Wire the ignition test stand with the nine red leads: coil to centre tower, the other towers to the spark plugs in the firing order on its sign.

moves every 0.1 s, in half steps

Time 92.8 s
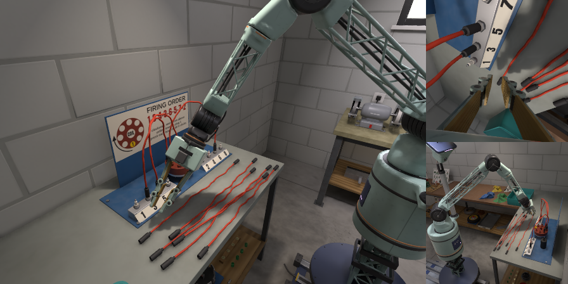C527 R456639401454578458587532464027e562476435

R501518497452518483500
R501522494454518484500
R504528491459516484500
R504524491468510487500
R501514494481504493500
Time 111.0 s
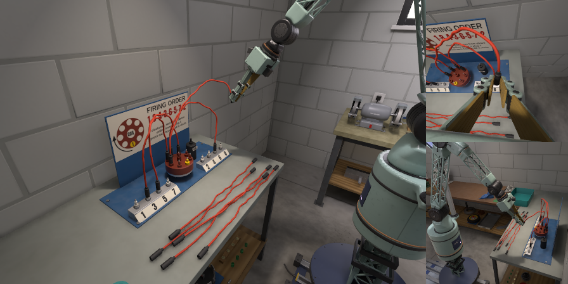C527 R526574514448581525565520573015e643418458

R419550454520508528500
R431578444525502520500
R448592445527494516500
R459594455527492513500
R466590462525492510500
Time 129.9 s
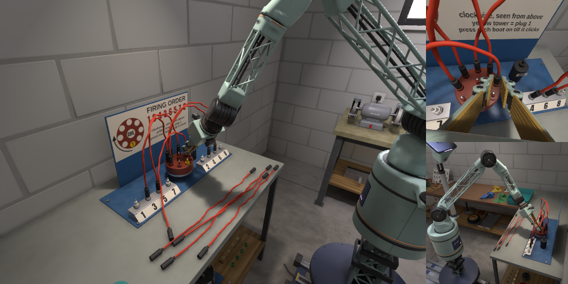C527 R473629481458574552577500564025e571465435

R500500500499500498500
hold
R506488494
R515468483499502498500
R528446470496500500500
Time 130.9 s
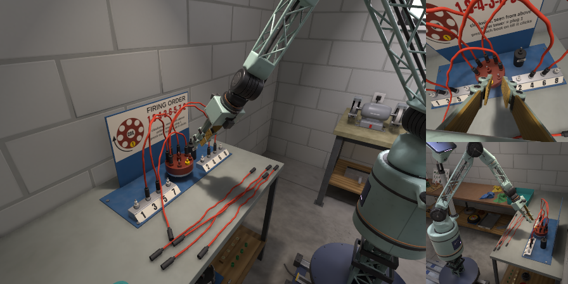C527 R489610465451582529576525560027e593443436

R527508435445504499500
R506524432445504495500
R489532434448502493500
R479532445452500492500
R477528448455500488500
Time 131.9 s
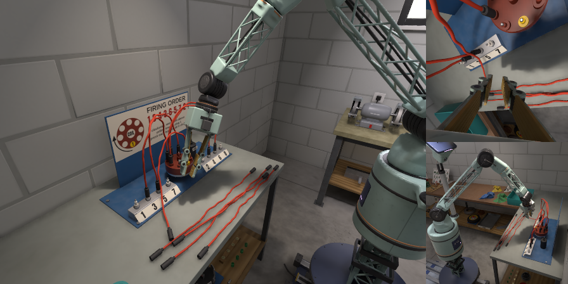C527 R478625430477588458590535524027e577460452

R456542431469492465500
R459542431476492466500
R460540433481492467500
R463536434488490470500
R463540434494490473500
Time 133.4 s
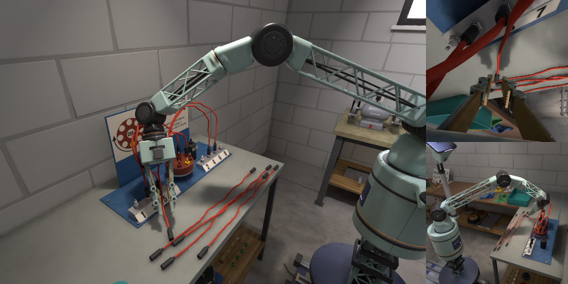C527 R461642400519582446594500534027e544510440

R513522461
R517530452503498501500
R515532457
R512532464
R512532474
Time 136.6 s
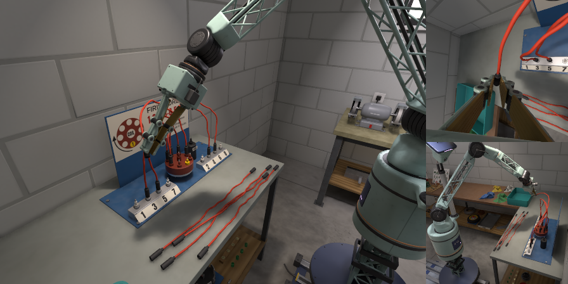C527 R453578402449578463547561564015e592444432

R480470577540506534500
R502510584543510523500
R519546583545514514500
R534572576548518508500
R545594566548522505500
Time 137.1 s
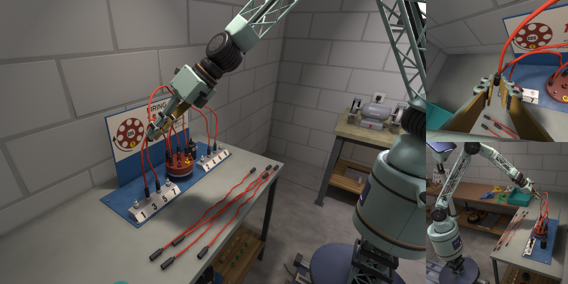C527 R454581423433574496542542581015e598439429

R550612563549524502500
R538614556548522500500
R528614548545520500500
R512608537540518500500
R493602523532514501500
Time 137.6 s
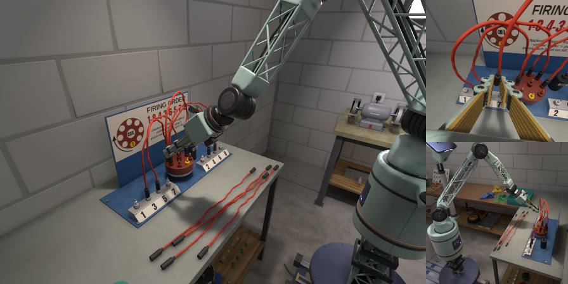C527 R462608437434566535554510583015e582454416

R485594514521510499500
R484580508511504498500
R487566506503502498500
R492554503502500499500
R496542500
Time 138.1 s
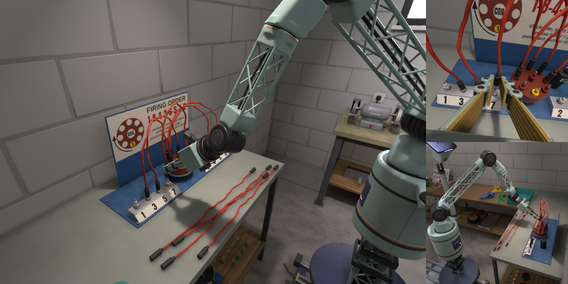C527 R459628440437563546558500581015e568472411

R497528499
R500518500
R502508499
hold
R500500500
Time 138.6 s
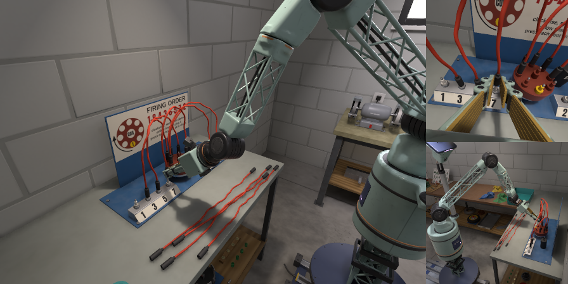C527 R459633440436562545558500582015e565475410

hold
R500504500
R500510500501500502500
R500516500502500503500
R500520500
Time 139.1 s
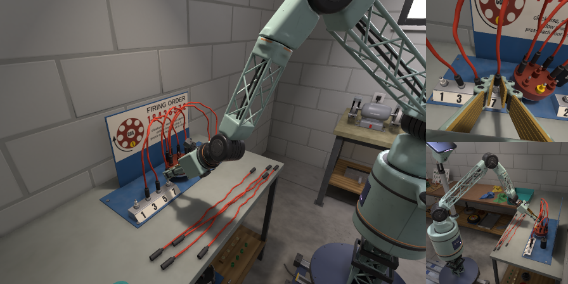C527 R459635440436562546558500581015e564476410

R501520502
R500518500
R500512500
hold
hold
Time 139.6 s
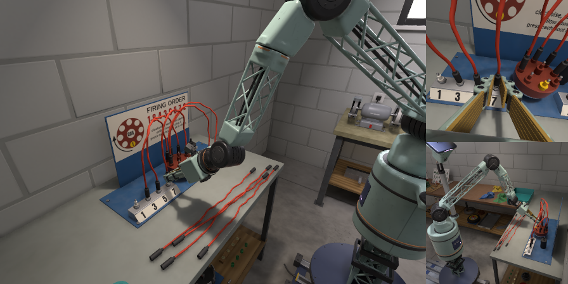C527 R459639440435561546558500581015e562480410

hold
R500512500
R500524500
R500532500
R500530500
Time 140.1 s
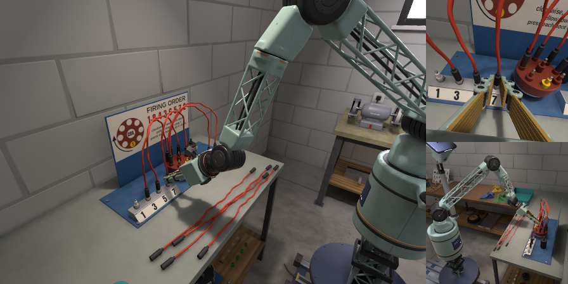C527 R459641440435560546558500581016e560482409

R500532500
R500532500
hold
hold
R500518500
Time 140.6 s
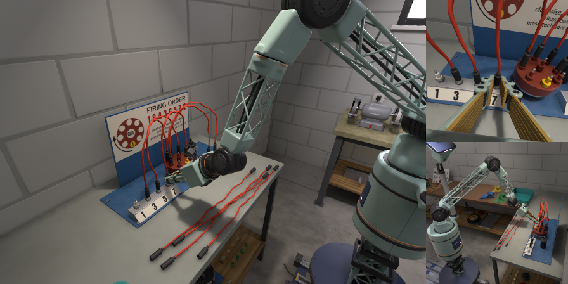C527 R459642440434558547558500581015e559484408

R500504500
R500498500
R500494500
R500494500
hold
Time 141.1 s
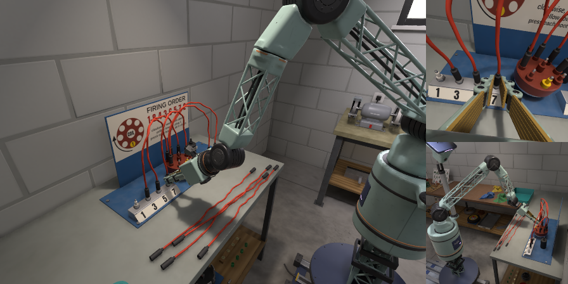C527 R459641440436562545558500582015e561481410

R500500500
R502506499
hold
R500506500
hold
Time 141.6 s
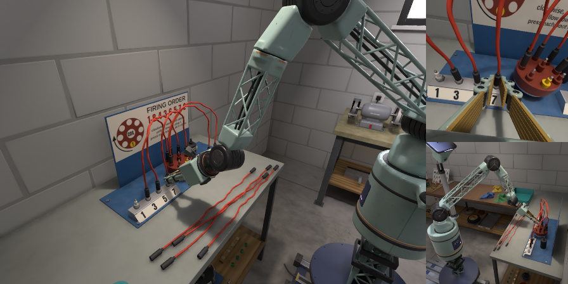C527 R459641440436562547559499581015e560482409

hold
hold
hold
hold
hold
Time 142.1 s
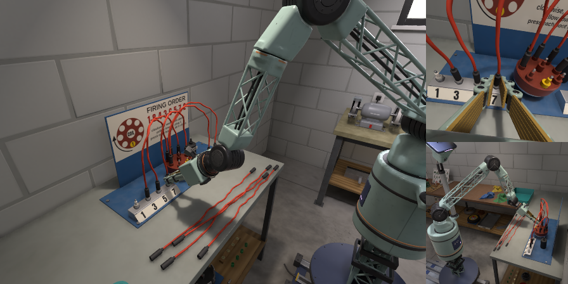C527 R459641440435560546558500582015e560482409

hold
hold
hold
hold
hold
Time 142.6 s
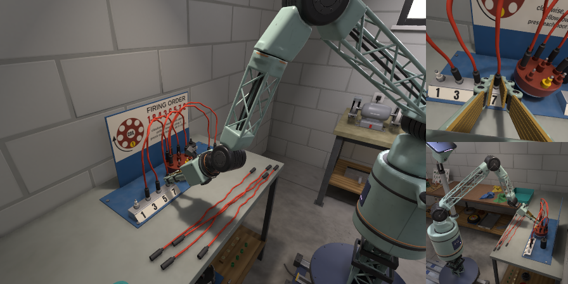C527 R459641440435561546558500582015e560482409

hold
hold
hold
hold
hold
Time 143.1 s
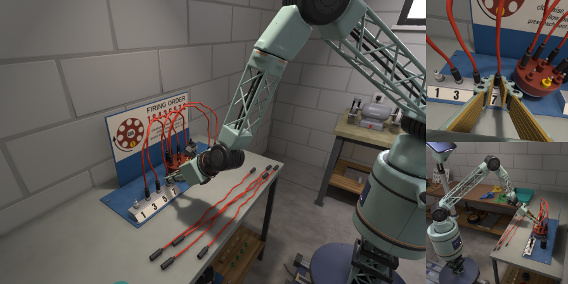C527 R459641440436561546559500581015e560482409

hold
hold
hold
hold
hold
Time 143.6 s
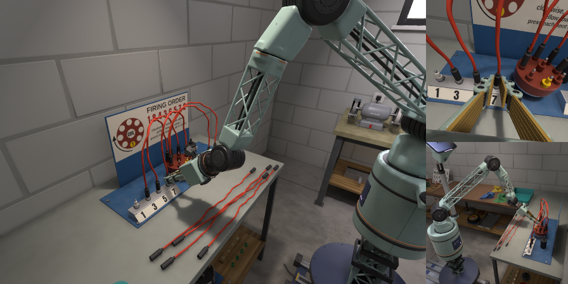C527 R459641440435560546558500582015e560482409

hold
R500500500500500500500
hold
hold
hold
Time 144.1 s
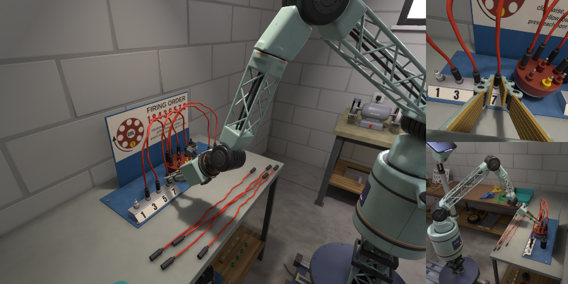C527 R459641440435561546558500581015e560482409

hold
hold
R500500500500500500500
hold
hold
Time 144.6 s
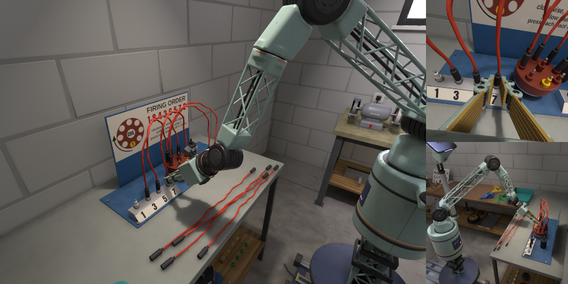C527 R459641440437562547559499581015e561482409

hold
hold
hold
hold
hold
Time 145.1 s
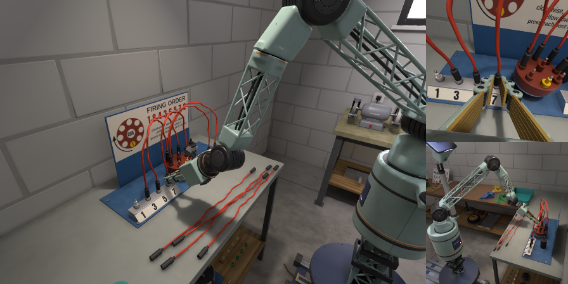C527 R459641440434560546558501582015e560482409

R500500500500500500511
hold
hold
hold
R502498499
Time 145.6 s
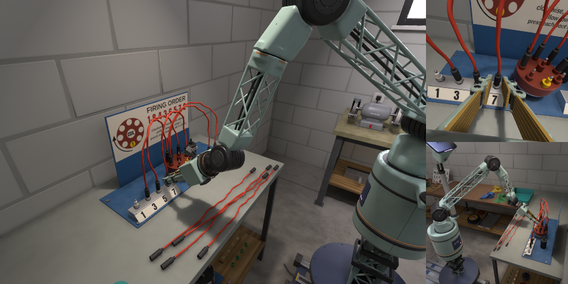C527 R459641440436561546559500581027e560482409

R513486491
R528470480497500499500
R539456464490502499500
R539452454480506498500
R534464452469514496500
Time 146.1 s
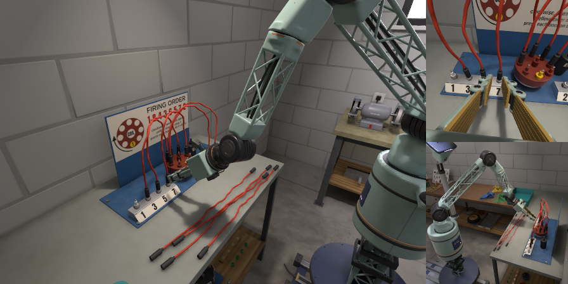C527 R467632432437565542561508579027e568472406

R523478454459520495500
R513490456455524496500
R510492456453524497500
R505498456453522497500
R505502459453522497500
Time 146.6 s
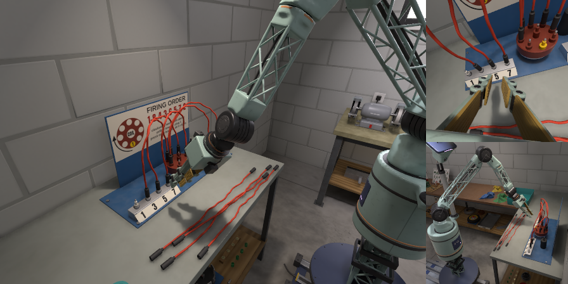C527 R470630421445579527575533558027e576461409

R501506461452522495500
R500510462452522495500
R500510462452522495500
R500510462452522495500
R499508465452522495500
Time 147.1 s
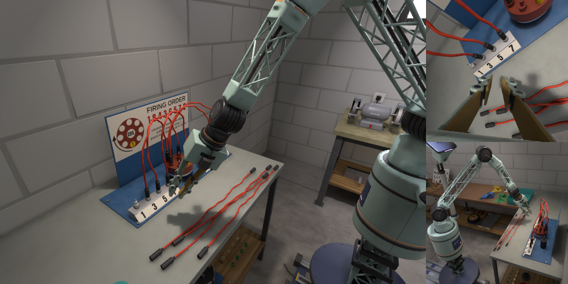C527 R471632410451587504586547522027e577460416

R499510465454522494500
R499512465454522494500
R497512466452522495500
R497512466451522493500
R498514468452524492500
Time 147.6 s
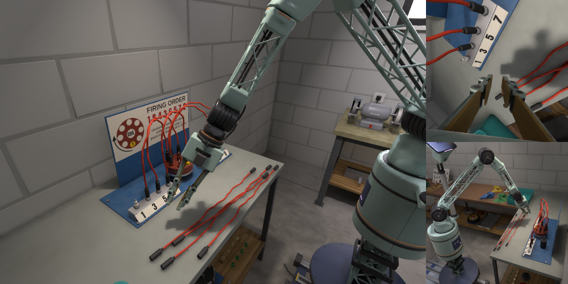C527 R471635400454585475589541479027e573463424

R500516467452524492500
R500516467454522494500
R500516469454522494500
R501518468452524492500
R503522467454524491500
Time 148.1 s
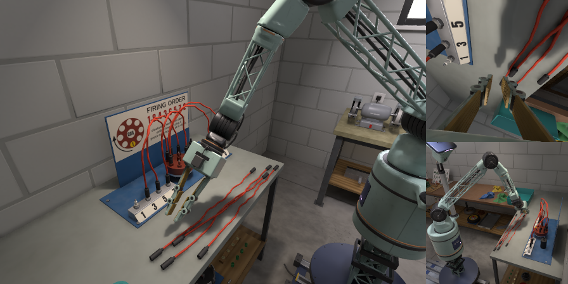C527 R471640391452574454582519445027e567471430

R501524464454522491500
R502526458464516492500
R502528458475508494500
R503520472486502497500
hold
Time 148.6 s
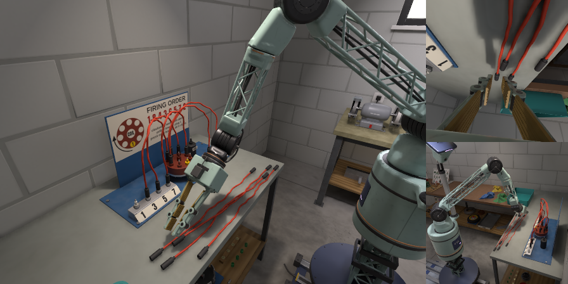C527 R471645382450565443576500435027e559481430

R500500500
hold
hold
hold
R487506483
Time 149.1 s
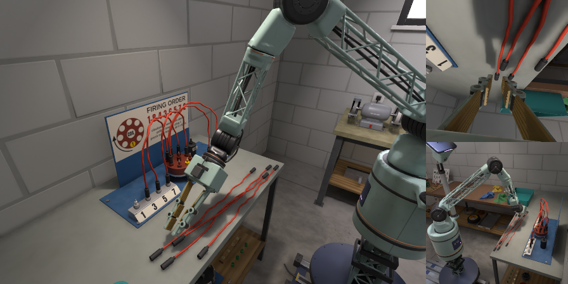C527 R471645381450565442576500435027e559482431

R471512466
R463518457
R465516460499500503500
R470522464
R476526473
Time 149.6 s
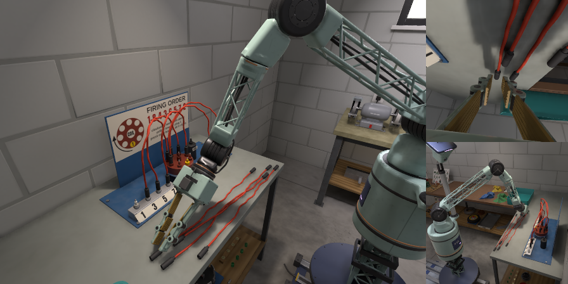C527 R462651371451564441577500436027e555489424

R486522485
R492520491
R497516495
R499510498500502500473
hold
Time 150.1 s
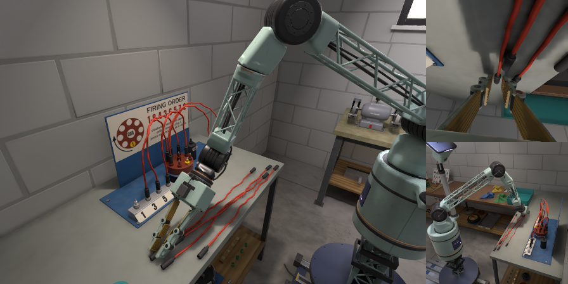C527 R461655369450564442576500435021e552494422

hold
hold
hold
hold
hold
hold
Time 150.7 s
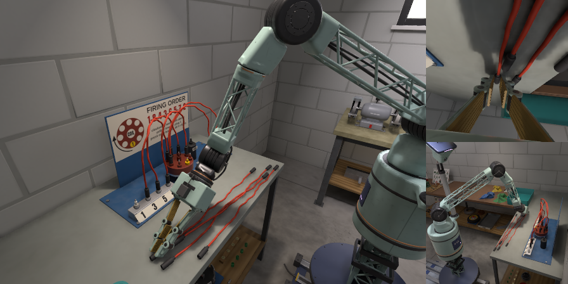C527 R461655369450564442576500435015e552494421

R500476500499500503500
R501448502502498503500
R505426511508494505500
R508418521515490509500
R514418541525486513500
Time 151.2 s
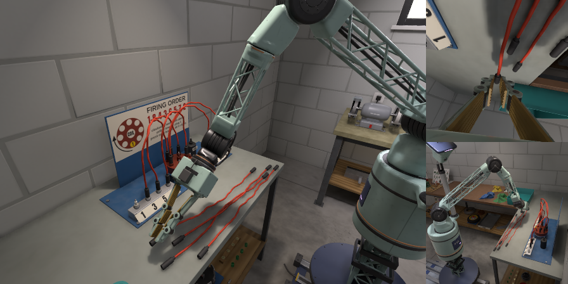C527 R462641371448564444578508438015e559481423

R523426562536480515500
R527444575542478514500
R529462583544476510500
R529470586546476509500
R529472586548476508500
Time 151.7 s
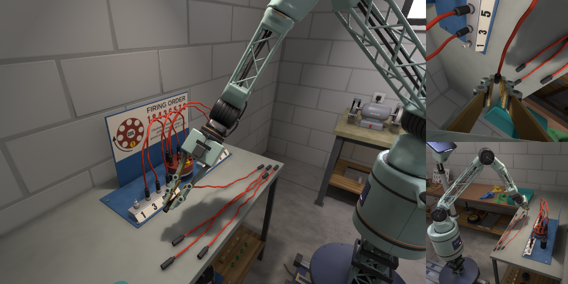C527 R470625394449576460586540468015e574462428

R529474583548478508500
R531476582546478506500
R531476582548476505500
R531476582547476503500
R533480581547476503500
